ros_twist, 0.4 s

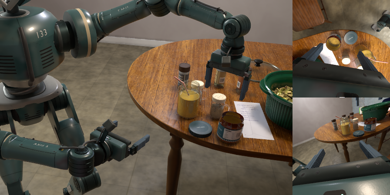R 461 206 103, -43 88 -18, 90 44 0, 110. L 517 522 193, 1 -1 -100, -93 -37 0, 110. Camera 1099 -129 674, -72 44 -53, 51 86 3

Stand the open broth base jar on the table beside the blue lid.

finished: true
